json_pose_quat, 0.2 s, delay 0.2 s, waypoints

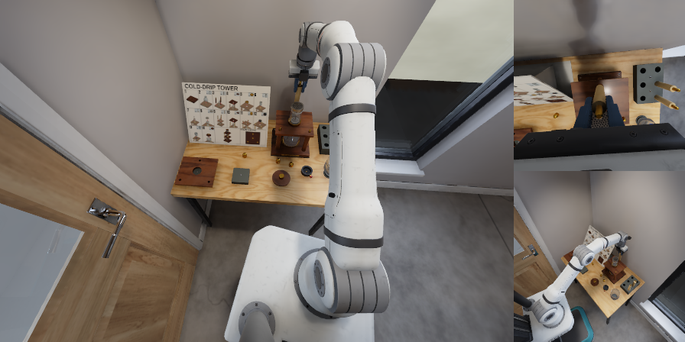R 757 196 299, 12 2 -99, 19 -98 1, 21. Camera -11 169 844, 50 14 -86, 27 -96 0
{"arm": {"position": [0.757, 0.196, 0.299], "rotation": [0.002, -0.993, -0.098, -0.059], "gripper": 0.021}}

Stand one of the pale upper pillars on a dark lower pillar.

{"arm": {"position": [0.757, 0.197, 0.297], "rotation": [0.003, -0.993, -0.098, -0.060], "gripper": 0.017}}
